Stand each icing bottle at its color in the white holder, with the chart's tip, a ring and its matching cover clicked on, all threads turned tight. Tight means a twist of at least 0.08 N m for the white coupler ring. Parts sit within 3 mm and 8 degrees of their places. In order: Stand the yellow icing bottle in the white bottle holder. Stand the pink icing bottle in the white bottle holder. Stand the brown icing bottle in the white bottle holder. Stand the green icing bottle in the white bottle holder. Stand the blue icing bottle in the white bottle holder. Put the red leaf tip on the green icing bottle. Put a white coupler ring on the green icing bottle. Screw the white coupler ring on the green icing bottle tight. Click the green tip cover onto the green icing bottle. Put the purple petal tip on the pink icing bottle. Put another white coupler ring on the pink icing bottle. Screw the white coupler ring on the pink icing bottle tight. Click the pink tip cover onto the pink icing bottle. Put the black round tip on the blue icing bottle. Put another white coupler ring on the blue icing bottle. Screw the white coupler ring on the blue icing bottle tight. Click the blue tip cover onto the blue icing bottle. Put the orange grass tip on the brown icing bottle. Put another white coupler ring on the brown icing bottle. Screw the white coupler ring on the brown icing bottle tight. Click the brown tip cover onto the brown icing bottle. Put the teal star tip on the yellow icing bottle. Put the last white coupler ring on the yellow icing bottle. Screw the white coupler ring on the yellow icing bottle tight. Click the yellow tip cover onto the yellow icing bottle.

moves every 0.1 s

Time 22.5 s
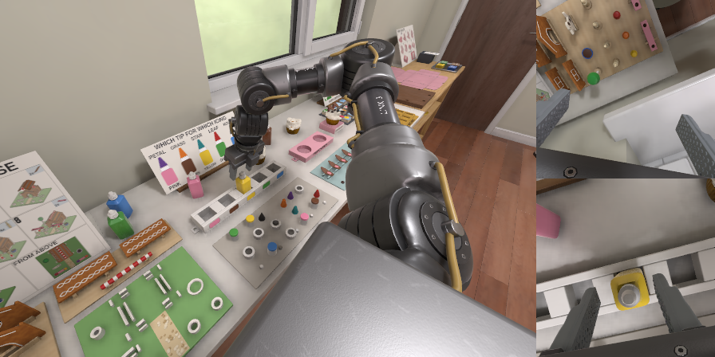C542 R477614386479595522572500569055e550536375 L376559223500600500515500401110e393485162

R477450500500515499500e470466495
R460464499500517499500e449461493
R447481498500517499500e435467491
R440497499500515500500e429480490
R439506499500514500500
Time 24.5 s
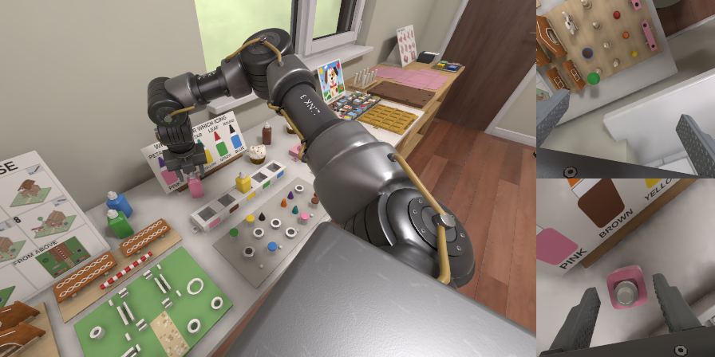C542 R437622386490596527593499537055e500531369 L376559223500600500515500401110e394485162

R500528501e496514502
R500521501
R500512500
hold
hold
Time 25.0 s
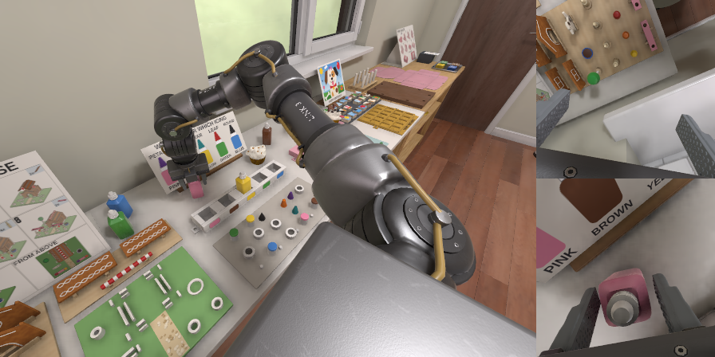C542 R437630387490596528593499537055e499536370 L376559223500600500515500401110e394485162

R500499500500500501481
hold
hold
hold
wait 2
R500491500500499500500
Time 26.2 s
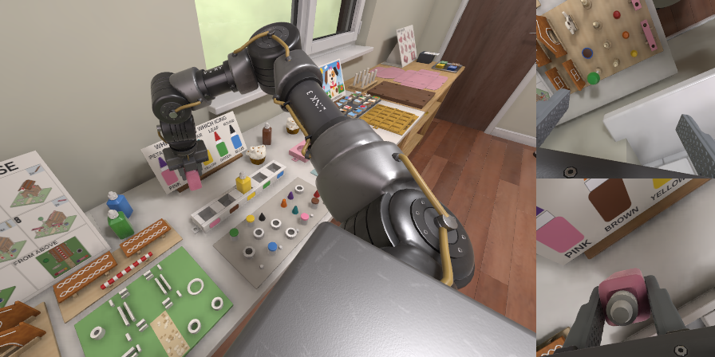C542 R439616383486595526588500547039e505528370 L376559223500600500515500401110e394485162

R526480451500482499500
R529492447500483499500
R526504451500485500500
R521513460499487500500
R513518475499490500500
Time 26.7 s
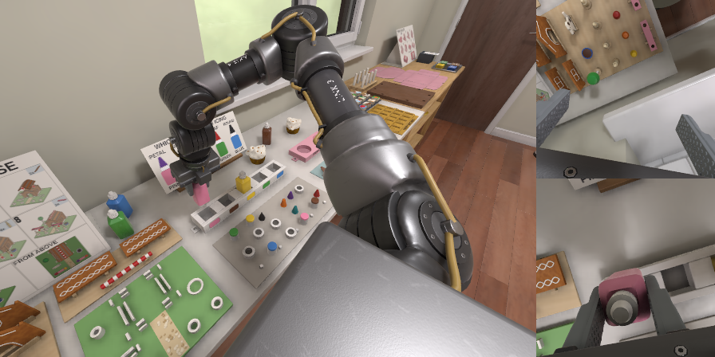C542 R449611363480595523574500567039e514523371 L376559223500600500515500401110e394485162

R506518488499493499500
R502512496
hold
hold
hold
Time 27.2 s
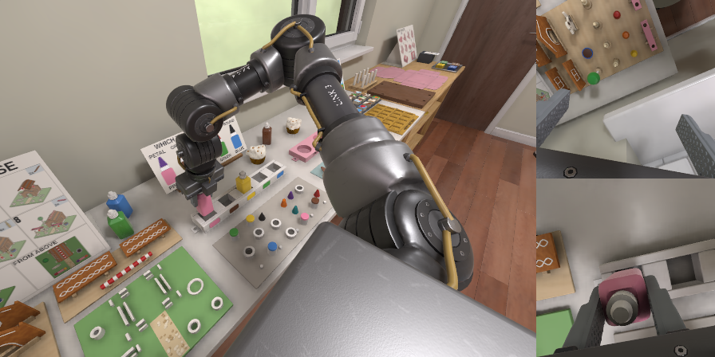C542 R452617358479596520568500573039e514526372 L376559223500600500515500401110e394485162

R500500500
R500501500
R500504500
R501508499
R501511499500499501500e499504501
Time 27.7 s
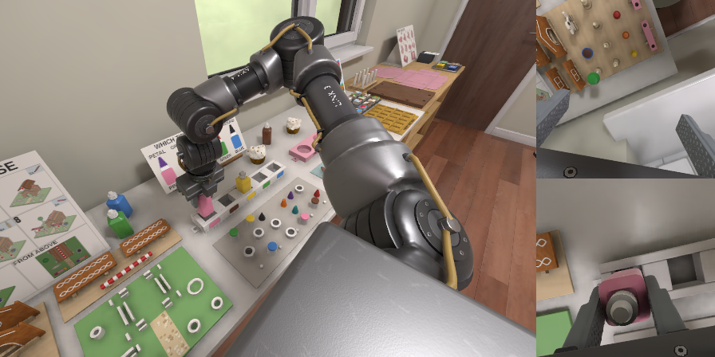C542 R452619358479596520569500573039e514527372 L376559223500600500515500401110e394485162

R500512499e498505501
R500513500
R500514500
R500516500
R500515500
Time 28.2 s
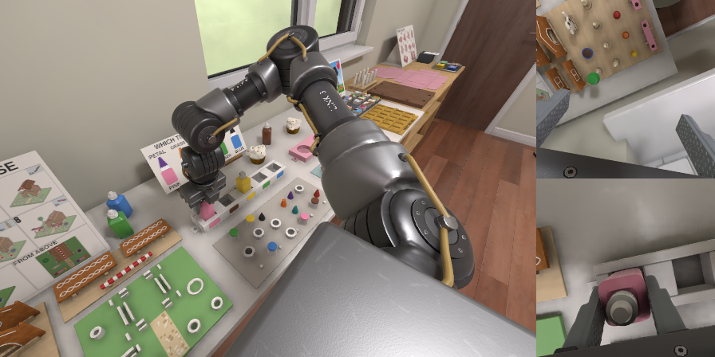C542 R452625358478596520568500573039e513531373 L376559223500600500515500401110e394485162

R500510500
hold
hold
hold
R500500499501500500513
hold
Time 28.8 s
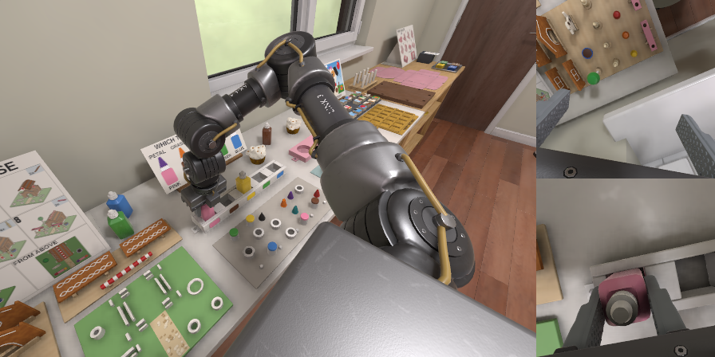C542 R452628358478596520568500573039e512533373 L376559223500600500515500401110e394485162

hold
R501500500
R501494500
R501485501
R500469501500503500503
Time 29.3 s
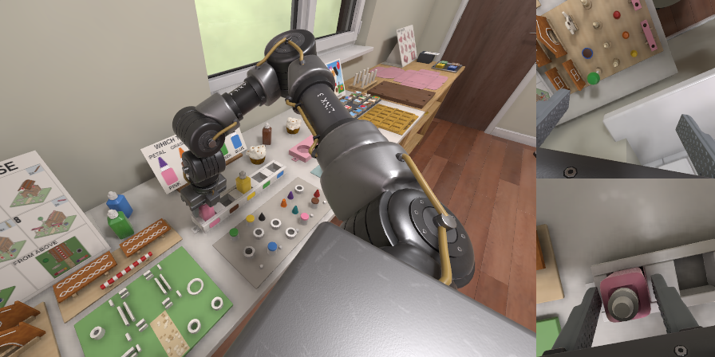C542 R452626358478595521568500573052e512532373 L376559223500600500515500401110e394485162

R500455502501506501500
R503445509502511502500e514463491
R508443521504515503500e522464492
R515453538504518503500e529475495
R521470552504517503500e535492502
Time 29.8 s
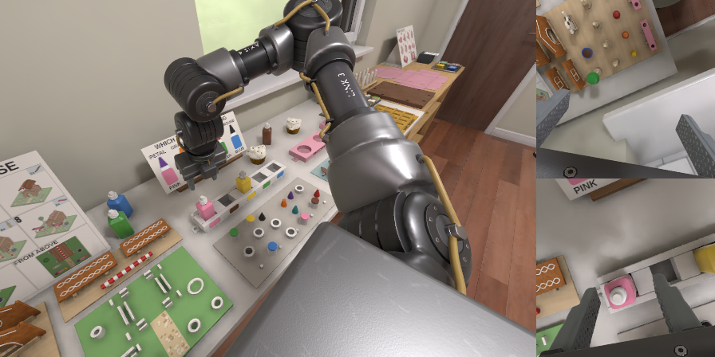C542 R454605363479594527578500562055e520517370 L376559223500600500515500401110e394485162

R525488563504516503500e536505506
R527499567504515502500
R527503566505514502500
R527504566505514502500
R527504565505514502500
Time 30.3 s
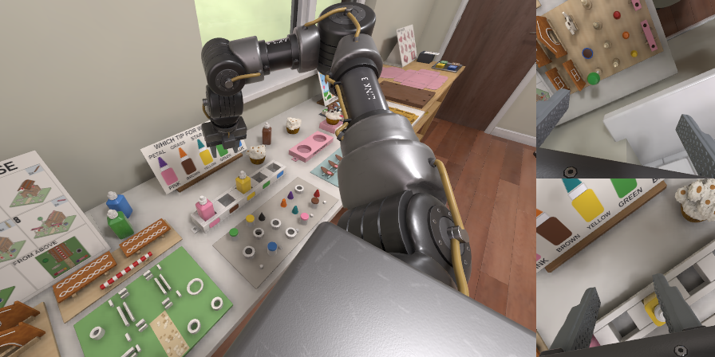C542 R467600395484591539592500538055e536523373 L376559223500600500515500401110e394485162

R527505566505514501500e516510503
R527505567505514501500
R527504567505514501500
R527504566505513501500
R527504566505513500500e497517505
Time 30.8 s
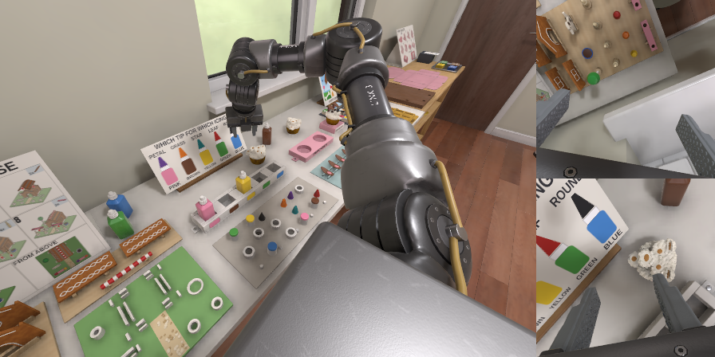C542 R480602426492588547599501516055e541528375 L376559223500600500515500401110e394485162

R527504566505513500500e491517505
R527504566505514500500e484521506
R526504563506513500500
R525504559505512500500
R520504548505510499500
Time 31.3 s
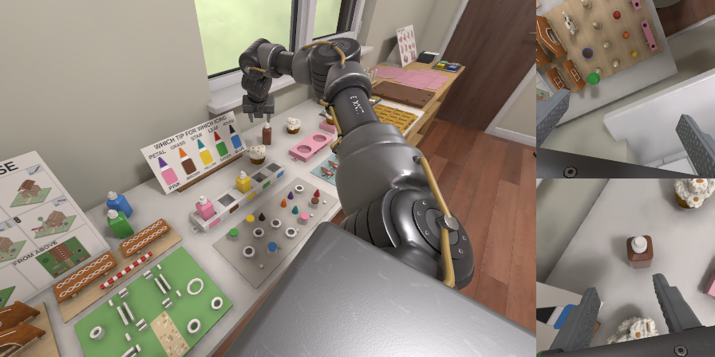C542 R493604456502584554600500495055e534536377 L376559223500600500515500401110e394485162

R514506534504508499500
R506506519503505500500
hold
R499501502
hold
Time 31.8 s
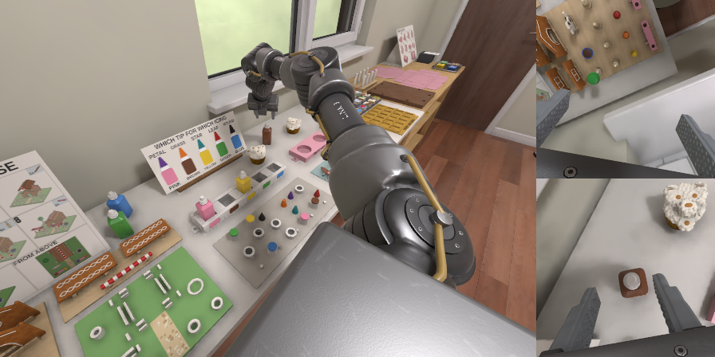C542 R497606466507583556599500487055e526540377 L376559223500600500515500401110e394485162

hold
hold
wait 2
R499500500
hold
hold
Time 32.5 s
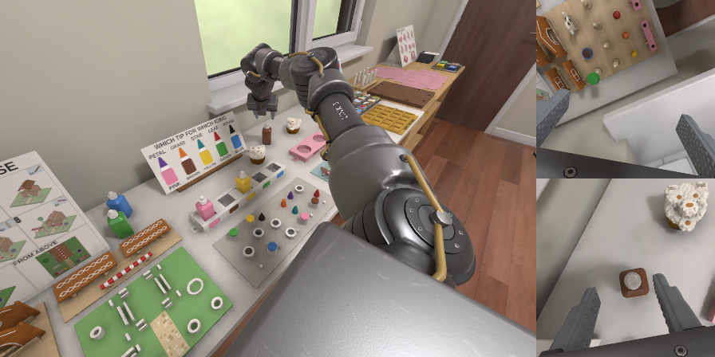C542 R496606466507582556599500487055e526540377 L376559223500600500515500401110e394485162

hold
hold
R502509503
R504519506500501499500
R505531509
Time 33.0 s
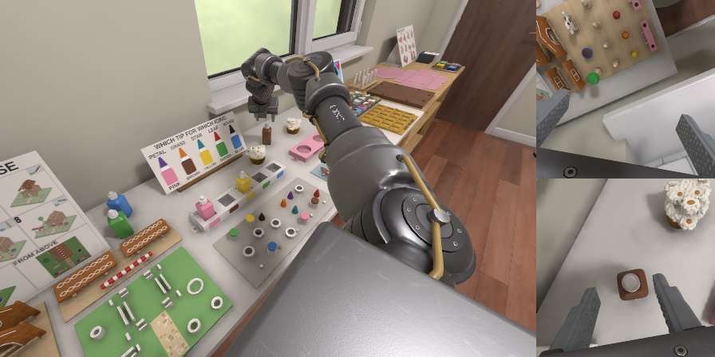C542 R497611467508582556599500487055e524543378 L376559223500600500515500401110e393485162

R505536511
R504538509
R502535507
R501528504
R500521503
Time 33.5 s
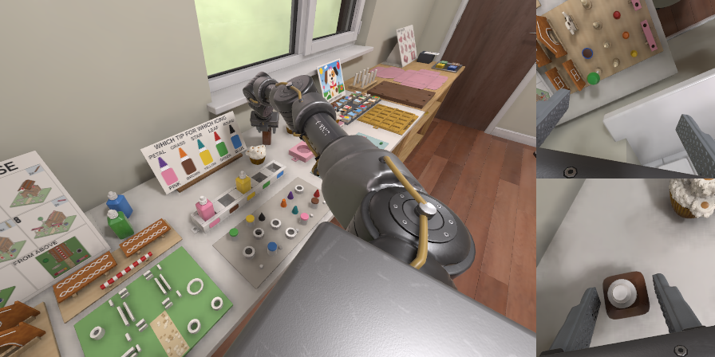C542 R498626471508583556599499486055e518555377 L376559223500600500515500401110e394485162

R500511501
R500505501
hold
R500500500500500500481
hold
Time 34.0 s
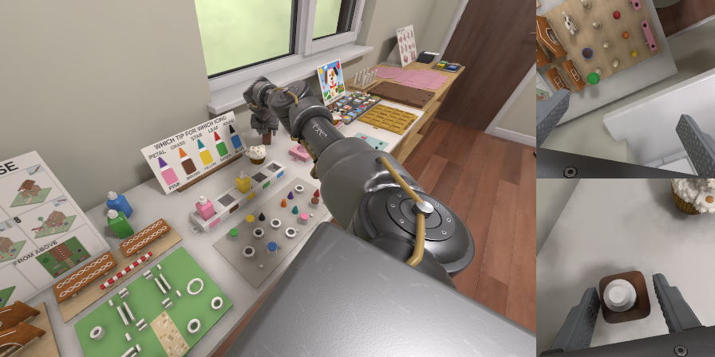C542 R498629471508582556599500486055e517557377 L376559223500600500515500401110e394485162

hold
hold
hold
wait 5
R501499499
hold
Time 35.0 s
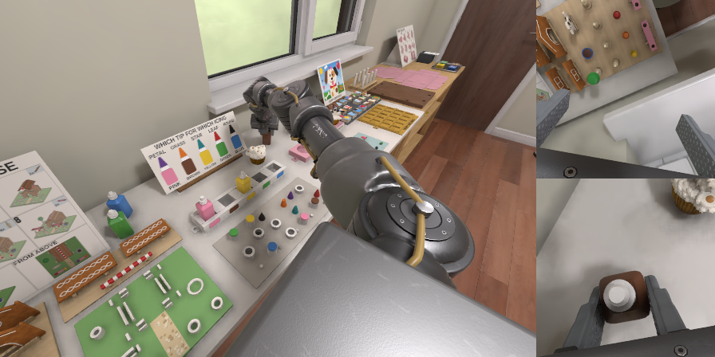C542 R498629471508582556599499486039e517557377 L376559223500600500515500401110e394485162

hold
hold
R501489500
R500478500500499500500
R498461497500495501500
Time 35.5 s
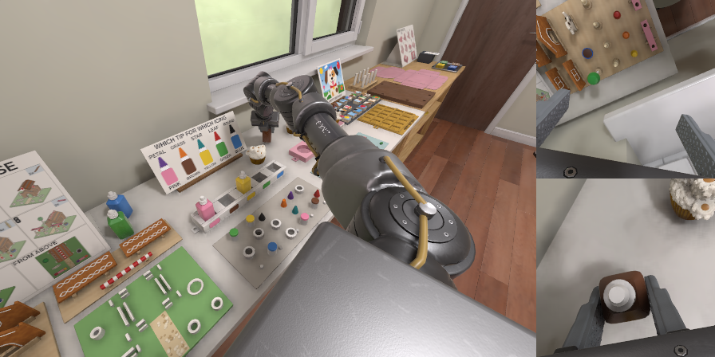C542 R499624471508582556599500487039e518555377 L376559223500600500515500401110e394485162

R496451491500491500500
R492447478500487500500e549465502
R487451464500484500500e556470499
R482464451500484500500
R479478441499484500500
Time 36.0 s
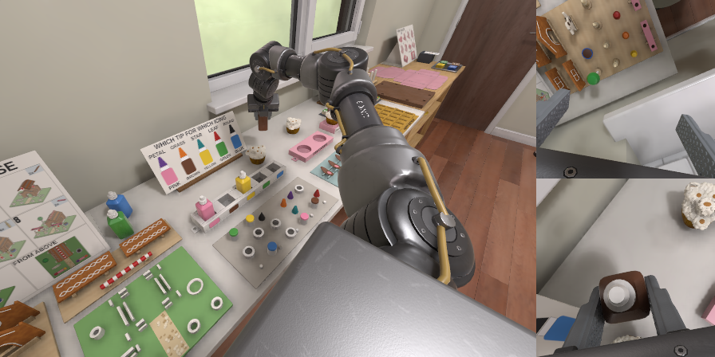C542 R493603456495582557600500509039e539540377 L376558223500600500515500401110e393485162

R478489436499486500500e537493495
R477494434499486500500e529494495
R477496434499487500500e519494496
R478496434499487500500e512495497
R477496433499487500500e506496498
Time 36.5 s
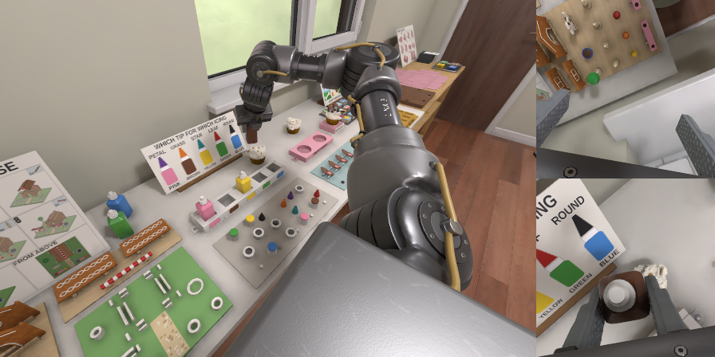C542 R482600426483582554595500531039e552537375 L376559223500600500515500401110e394485162

R477496434499487500500e501492498
R477496433499487500500e495486498
R477495433499487500500e489478497
R477496433499486500500e484477497
R477499433499486500500e478482498
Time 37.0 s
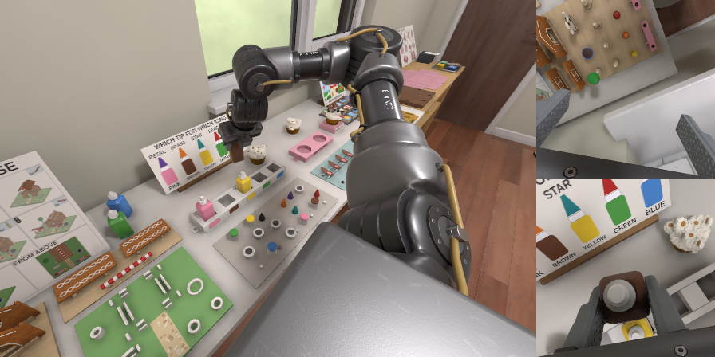C542 R472598395471582549586500551039e550530374 L376559223500600500515500401110e394485162

R479509436499485499500e474493501
R480522440499484499500e473503504
R485536455499484500500e479514505
R490544471499486500500
R495541486499490500500
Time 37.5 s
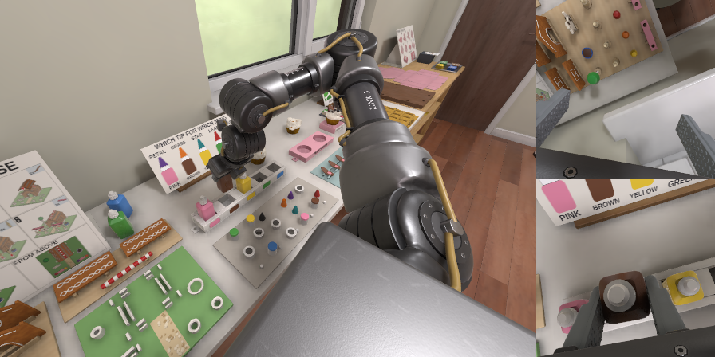C542 R465608375461582542573499569039e540532376 L376559223500600500515500401110e394485162

R498532494499493500500
R499517498
hold
R500500499
hold
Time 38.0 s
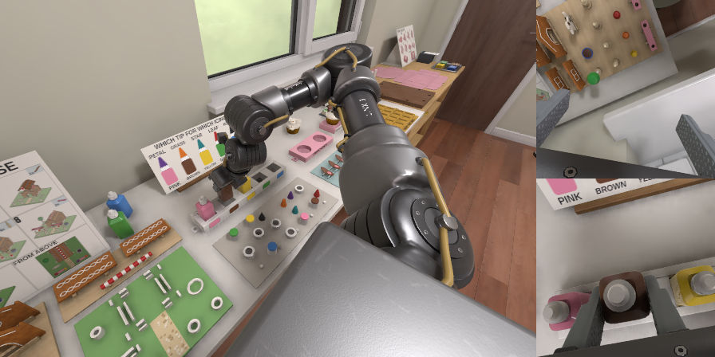C542 R464617373459583539568500573039e541538377 L376559223500600500515500401110e394485162

hold
R500505500
R500509500
R500512499
R500512499
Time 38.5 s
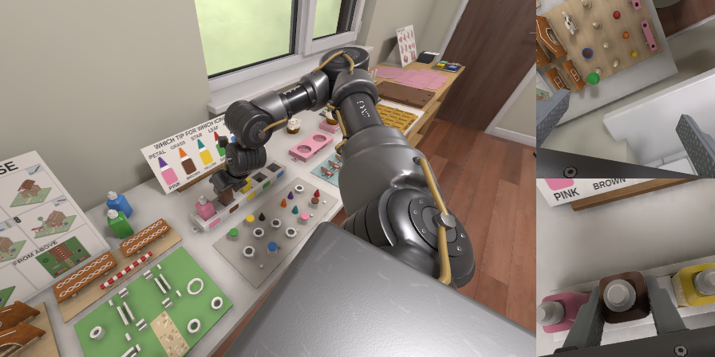C542 R464619373459583539569500573039e540540377 L376559223500600500515500401110e394485162

R500513499
R500514500
R500516500
R500515500
R500510500
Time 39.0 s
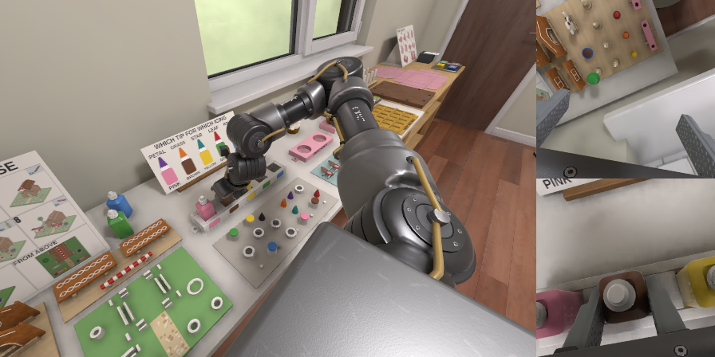C542 R464627373459583539569500573039e540545378 L376559223500600500515500401110e394485162

hold
R501500499
hold
hold
hold
R500500500500500500513
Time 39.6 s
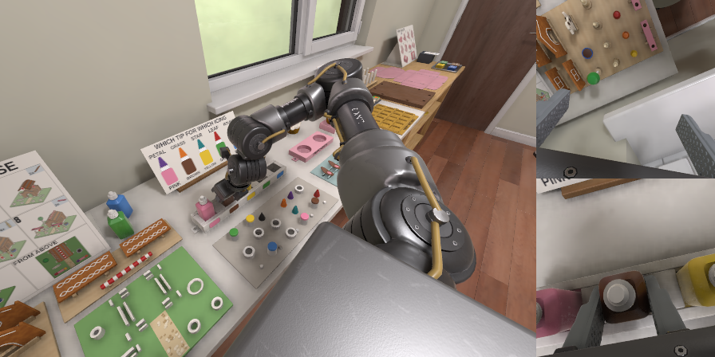C542 R464628373459583539569500573039e540545378 L376559223500600500515500401110e394485162

hold
hold
hold
R500498500
R500489500
R500477500500500500495
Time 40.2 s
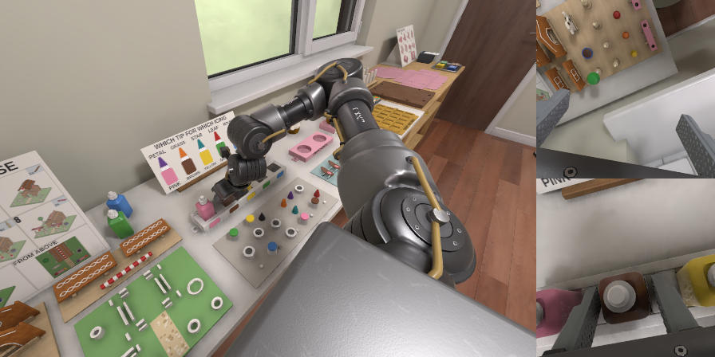C542 R464627373459583539569500573052e540545378 L376559223500600500515500401110e394485162

R499460499499501499500e497470495
R496448498497503497500e493459493
R485443493496504495500e477451490
R471447488495506494500e459443484
R454464482495506494500e438449480
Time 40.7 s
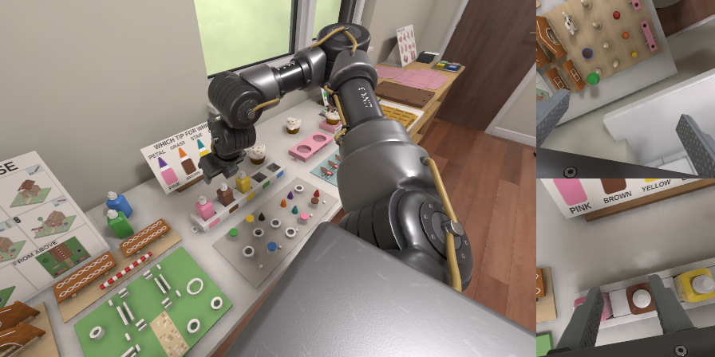C542 R459605371464586536572500570047e533526374 L376558223500600500515500401110e393485162

R442481478495506494500e426464477
R436497475495505495500e423483477
R434505475495505496500e425494475
R435507475495505497500
R436507475495504497500
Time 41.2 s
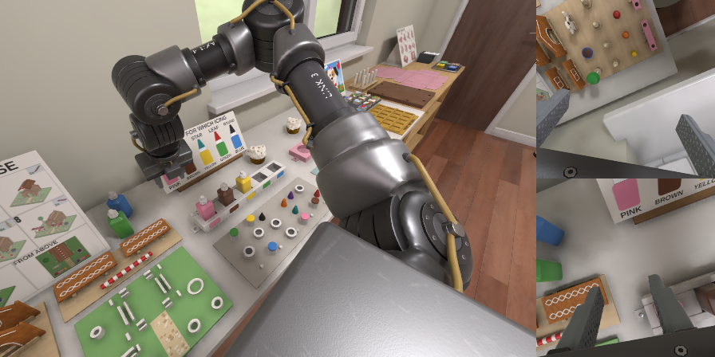C542 R430601360475591532578500563047e498517363 L376559223500600500515500401110e394485162

R436507474496504497500
R435507475496504497500
R438507476496504497500
R444506479496504498500
R458507483497503498500
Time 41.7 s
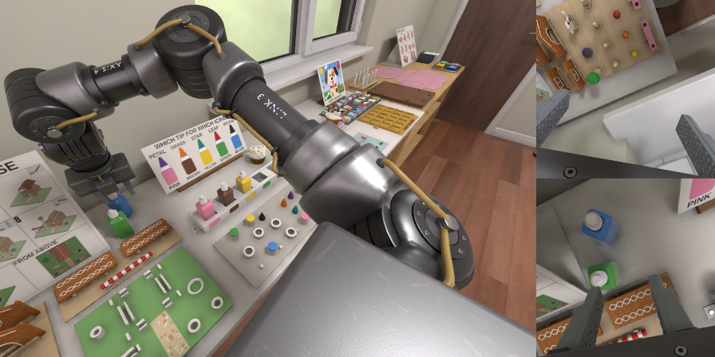C542 R401605348482595526582500557047e470523345 L376559223500600500515500401110e394485162

R472507490498502499500
R487505496
hold
hold
hold
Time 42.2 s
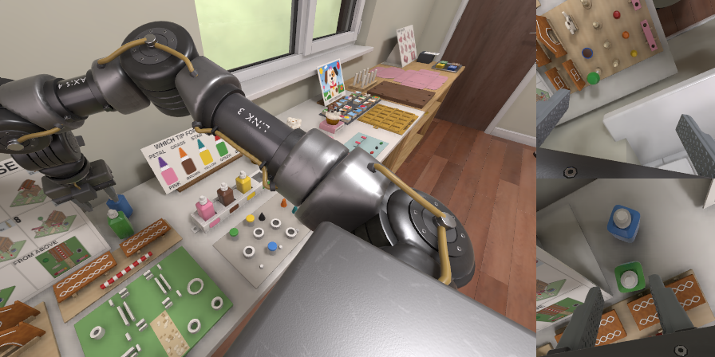C542 R393607345484596525583500556047e463526338 L376559223500600500515500401110e394485162

R500500500
R500505500
R500514502
R500526503e497512502
R500534504e496518503
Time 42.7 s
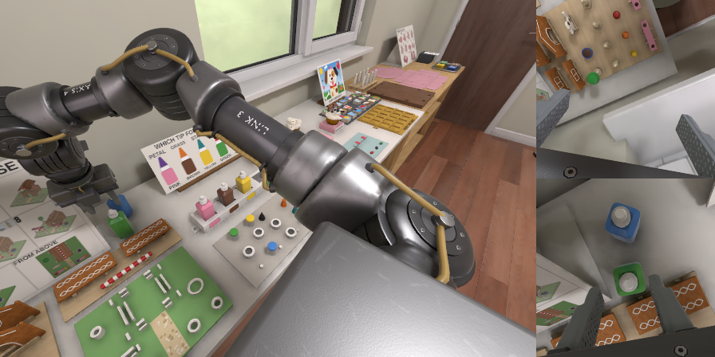C542 R393610346483595525583500556047e462528339 L376559223500600500515500401110e394485162

R500538503
R499537502500501500500
R499532502
R499525501
R500516501
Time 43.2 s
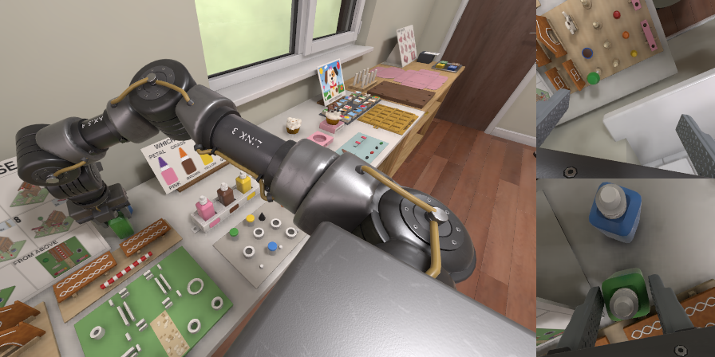C542 R393626347484596525583500555047e460538340 L376559223500600500515500401110e394485162

hold
hold
hold
R500500500500500500489
R500500500
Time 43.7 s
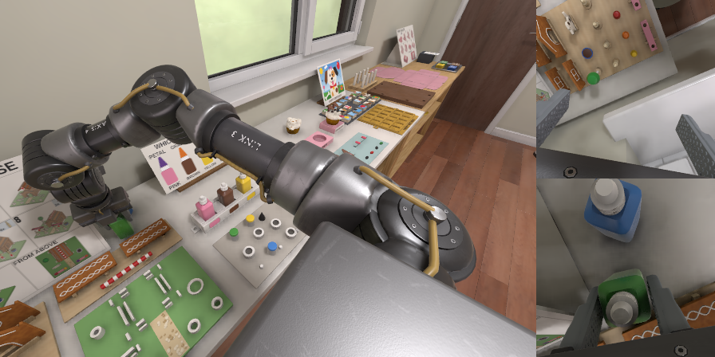C542 R393629347484595525583500555040e459540340 L376559223500600500515500401110e394485162

hold
hold
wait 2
R500490500
R500478500
R501460501500499500500
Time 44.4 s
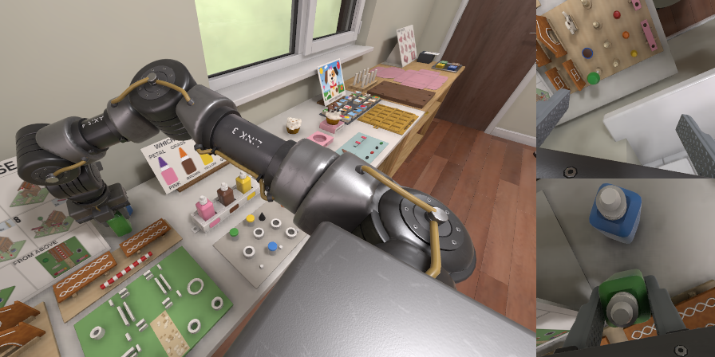C542 R393626347484596525583500555039e460538340 L376559223500600500515500401110e394485162

R504449502500498500500
R513442506500497500500
R524444512500496500500
R539456522500496500500e542464528
R550471528499496500500e551473536
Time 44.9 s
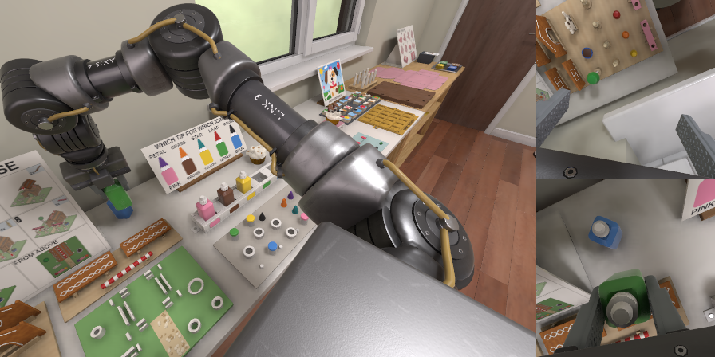C542 R403601353482595524580500560039e471521346 L376559223500600500515500401110e394485162

R558486532499497500500e557483540
R560494533500497500500
R561498533500497500500
R560498532500497499500
R559498532500497499500
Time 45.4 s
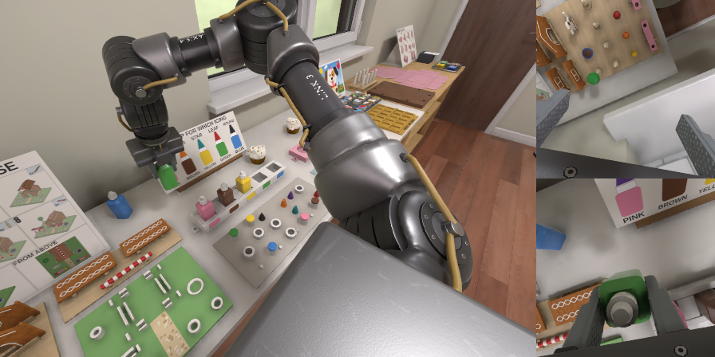C542 R431598368481595523577500564039e499517363 L376559223500600500515500401110e394485162

R560498532
R560499532500498500500e565504519
R560498532500497500500e565506515
R559498532500497500500e565509511
R559498532500497500500e564513508
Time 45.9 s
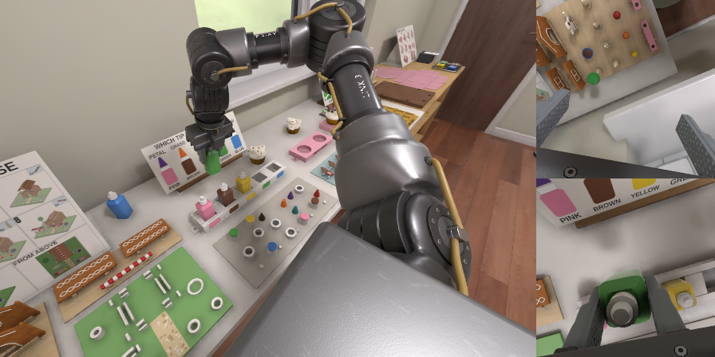C542 R459598383480595522574500567039e529520372 L376559223500600500515500401110e394485162

R559499532500497500500e563516504
R559501532500497499500e560518501
R557510530500497499500e556524499
R553521528500497500500e549529498
R539535521500497500500e537531499
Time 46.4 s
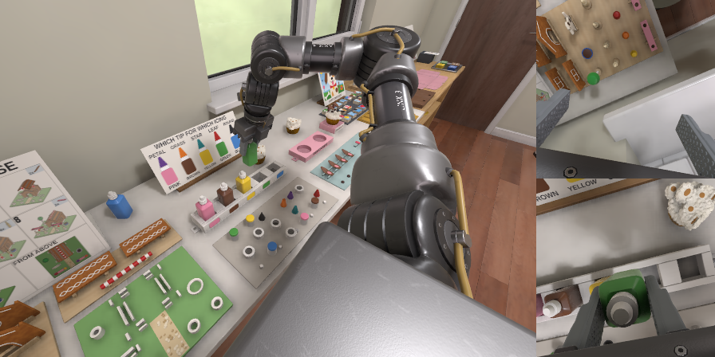C542 R486603397478595521570501571039e557530373 L376559223500600500515500401110e394485162

R525543514500497500500e523527500
R512541507
R505530503
R501515500
hold
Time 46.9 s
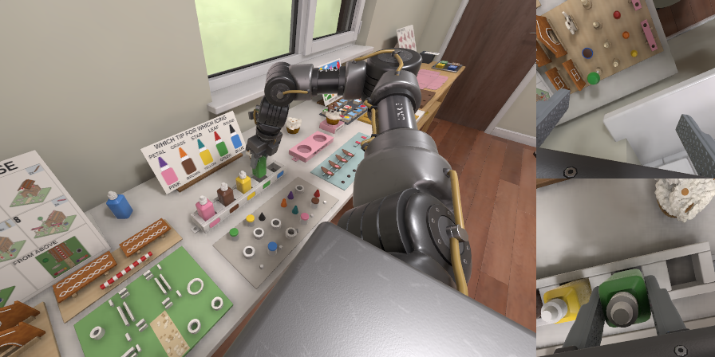C542 R491617400478596520569500573039e564539373 L376559223500600500515500401110e394485162

hold
hold
hold
R499505499500499500500
R499511499e499510502
R500516499e500512502
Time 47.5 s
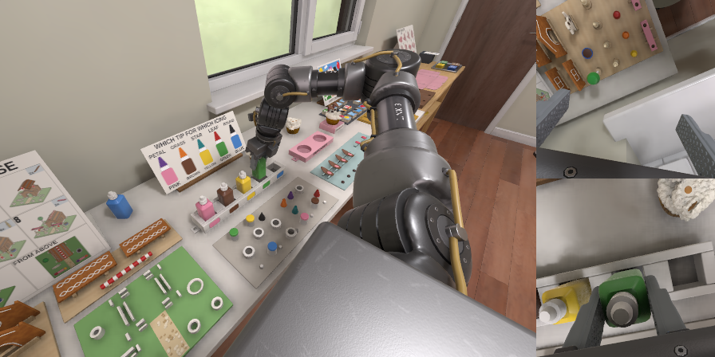C542 R490619400478596520568500573039e563540373 L376559223500600500515500401110e394485162

R501517500e499513502
R500518500e500508501
R500519500
R500513500
hold
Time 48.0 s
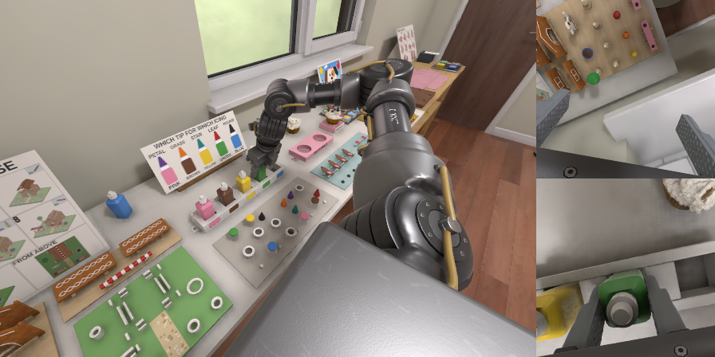C542 R490627400478596520568500573039e563544374 L376558223500600500515500401110e394485162

hold
hold
R500500499500500500513
hold
hold
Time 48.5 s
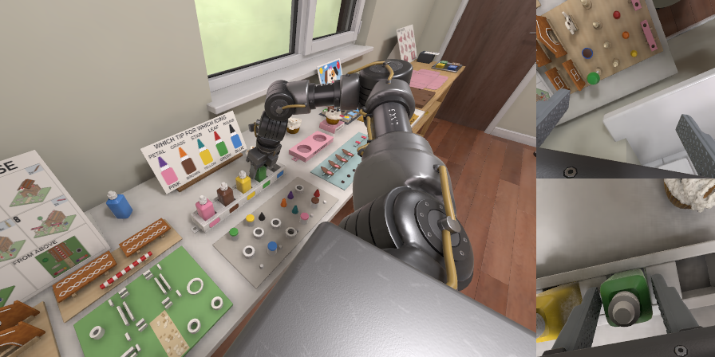C542 R490628400478596520568500573052e563544374 L376558223500600500515500401110e394485162

hold
R500498500
R500490500
R500479500501500500503
R499463500501497500500
R496451498501493501500
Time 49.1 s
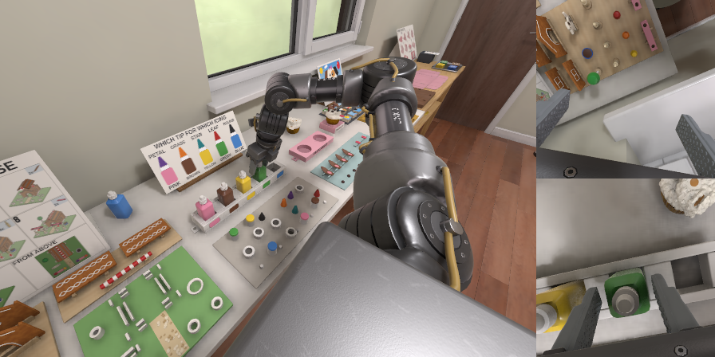C542 R490621400478595520567500574055e564543373 L376558223500600500515500401110e394485162

R486444494501489502500
R473446490501487502500
R456460485501486502500e470472503
R443477480501487501500
R437493477501488501500
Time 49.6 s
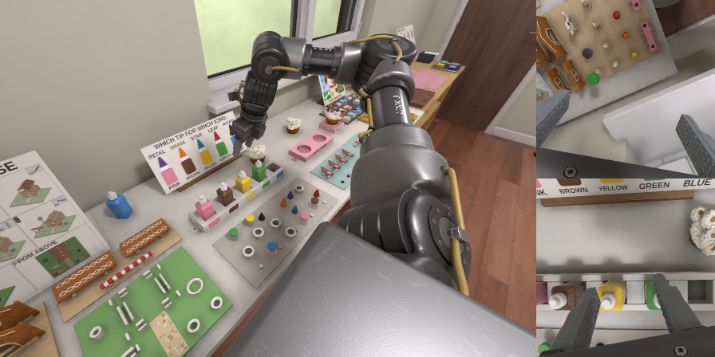C542 R476600395471594517551500586055e555532374 L376558223500600500515500401110e393485162

R435500476501488502500
R435504477501488503500
R435504476501489503500
R436504477501490503500e445493497
R436504476501489502500
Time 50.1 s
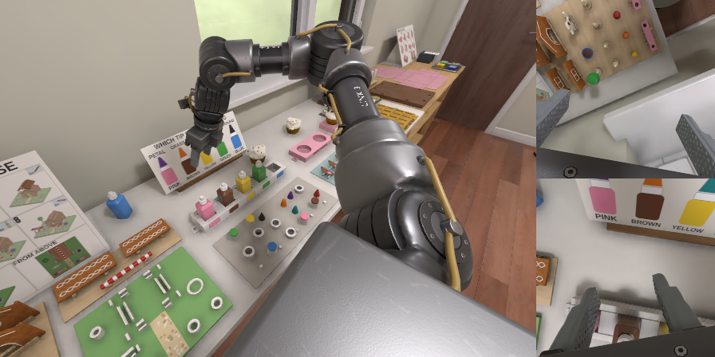C542 R448601385466593513536500593055e529528375 L376558223500600500515500401110e394485162

R436505476501489502500
R436504476501489503500
R436504477500489503500
R436504476500489503500
R436504476500489503500
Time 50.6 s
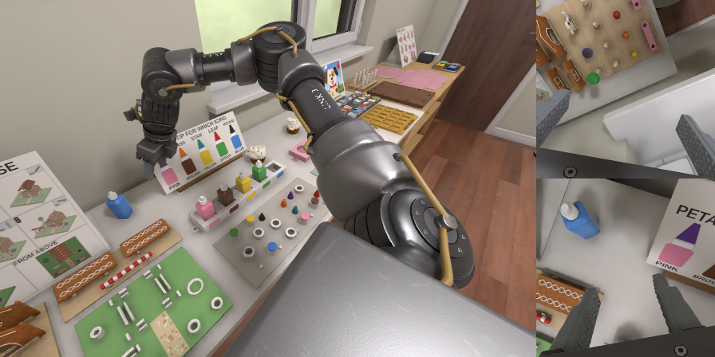C542 R414603373461592506517500599055e502529369 L376559223500600500515500401110e394485162

R437504476501489503500
R441503478501490502500
R447503481501491502500
R460505486500493502500
R474507491500495502500
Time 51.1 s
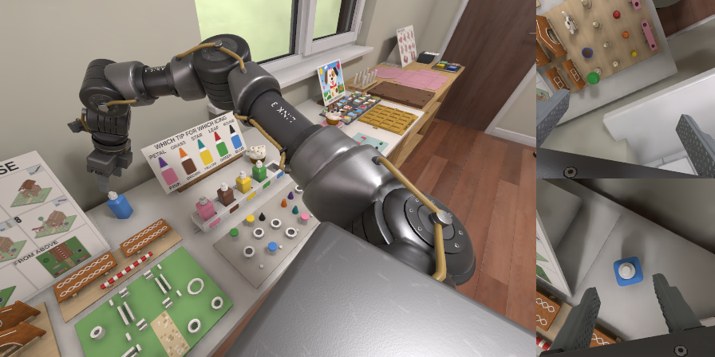C542 R388605363457590500501500600055e479532357 L376559223500600500515500401110e394485162

R489505496
hold
hold
hold
R500500500
